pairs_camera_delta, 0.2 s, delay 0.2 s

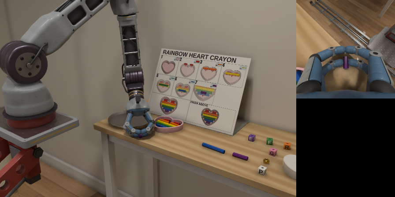R -28 141 1164, 12 90 -42, -99 7 -13, 0, tips 18 -7 131, 18 6 131, -18 14 130, -18 -14 130. Base. Camera 535, -3 -94 -33

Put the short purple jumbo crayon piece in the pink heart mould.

position x=+0 y=-10 z=-3 rotation rx=-0.1 ry=+0.0 rz=+0.0 thumb thumb_x=+0 thumb_y=+1 thumb_z=-2 index index_x=+0 index_y=-5 index_z=-3 middle middle_x=+0 middle_y=-4 middle_z=-1 ring ring_x=+0 ring_y=+4 ring_z=-1 | base forward=+0 left=+0 turn_left=+0.0
